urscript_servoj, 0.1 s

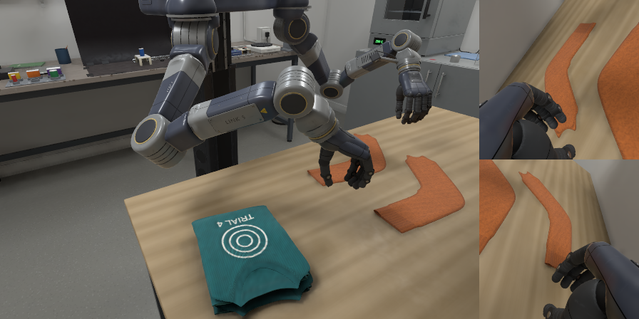R joints 55 58 -66 94 75 -78 -28, 508 -188 911, 2 3 -100, 58 81 4, 30, tips 15 24 124, 21 69 125, 4 69 125, -12 70 122, -28 72 109. L joints 59 45 -48 96 65 -93 -35, 487 266 912, 2 -3 -100, -68 73 -4, 30, tips 15 -24 124, 21 -69 125, 4 -69 125, -12 -70 122, -28 -72 109. Torso joints 538. Base. Camera 719 -700 1255, -61 62 -49, 72 70 -2
servoj([0.9641, 1.0046, -1.1502, 1.6367, 1.3145, -1.3576, -0.4886]) # right
rq_move(176) # right
set_thumb([0.015, 0.024, 0.124]) # right
set_index([0.021, 0.069, 0.125]) # right
set_middle([0.004, 0.069, 0.125]) # right
set_ring([-0.012, 0.070, 0.122]) # right
set_little([-0.028, 0.072, 0.109]) # right
servoj([1.0286, 0.7914, -0.8393, 1.6799, 1.1408, -1.6163, -0.6089]) # left
rq_move(176) # left
set_thumb([0.015, -0.024, 0.124]) # left
set_index([0.021, -0.069, 0.125]) # left
set_middle([0.004, -0.069, 0.125]) # left
set_ring([-0.012, -0.070, 0.122]) # left
set_little([-0.028, -0.072, 0.109]) # left
set_torso([0.538])
set_base([0.000, 0.000, 0.0000])

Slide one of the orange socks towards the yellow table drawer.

servoj([0.8077, 1.0472, -1.1608, 1.4912, 1.3036, -1.2807, -0.4949]) # right
rq_move(175) # right
set_little([-0.027, 0.072, 0.109]) # right
servoj([0.9427, 0.8162, -0.8517, 1.5881, 1.1019, -1.5406, -0.6009]) # left
set_index([0.021, -0.069, 0.126]) # left
set_little([-0.027, -0.072, 0.109]) # left
